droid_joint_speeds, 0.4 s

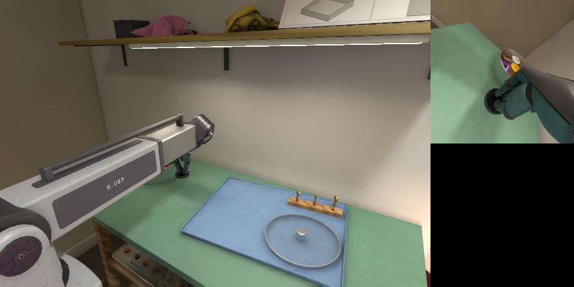R joints 12 89 149 36 -86 -85, 684 -18 104, -1 -1 -100, 30 95 -1, 5, tips 15 36 122, 24 56 121, 5 57 123, -8 29 64, -17 31 56. Torso joints 654. Base. Camera -137 -440 586, 88 29 -38, 31 -95 -3

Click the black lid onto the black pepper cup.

[-0.37, 0.03, 0.145, -0.04, 0.19, 0.32, 1.00, 0.000, -0.004, 0.003, 0.000, 0.003, 0.001, 0.000, 0.005, 0.002, 0.000, 0.000, 0.000, -0.002, 0.000, 0.004, 0.000, 0.000, 0.000, 0.000]
